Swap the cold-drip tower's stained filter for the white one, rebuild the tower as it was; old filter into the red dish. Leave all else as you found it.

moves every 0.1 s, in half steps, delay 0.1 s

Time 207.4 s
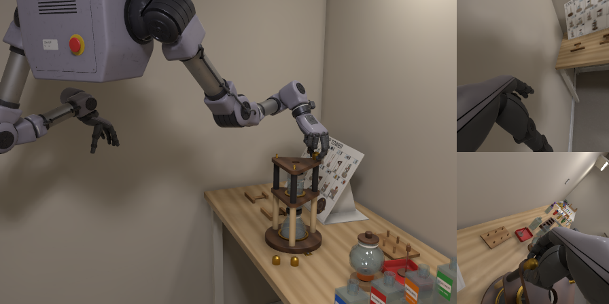C516 R573600596500600500554500416019t514530624i522565625m505565625r488543556l472540551e502555558 L383603640501600500452501412096t515512623i526395624m505394625r484394622l460398603e334569548

R499502499499404501500t501500500i500501500m500501500
R497500497499386501500i500502500m500501500
R499500499500382500500t499498499i500503500m500503500
R499500499501382499500m500502500
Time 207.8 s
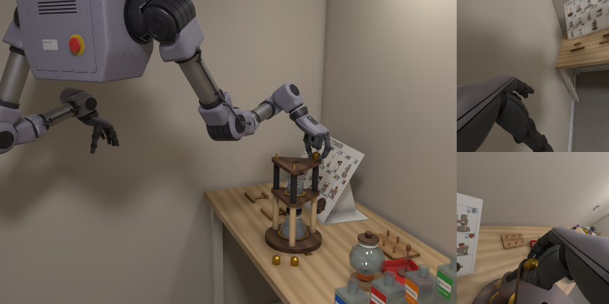C516 R573601595499600500590501457022t516529624i522566625m505566625r488543556l472540551e497565545 L383603640501600500452500412096t515512623i526395624m505394625r484394622l460398603e333569549

R499500499501382499500t499498499i500501500
R499498499501380499500r500500501l500500501
R500498500501382501500t500498500r500499505l500499504
R499498499501380501500t500498501i500501500m500501500r500499505l500499504
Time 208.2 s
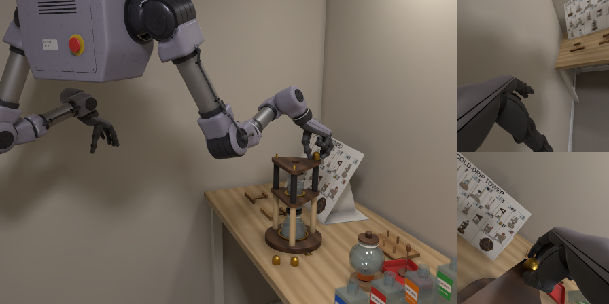C516 R572601595500600499593500537027t515526623i522568625m505568625r488543556l472540551e500570523 L383603640501600500452500412096t515512623i526395624m505394625r484394622l460398603e333569549

R499498499501382501500r500499505l500499505
R499498499501384501500r500499505l500499504
R501498499501382501500r500499504l500499504
R504498498503380503500r500499503
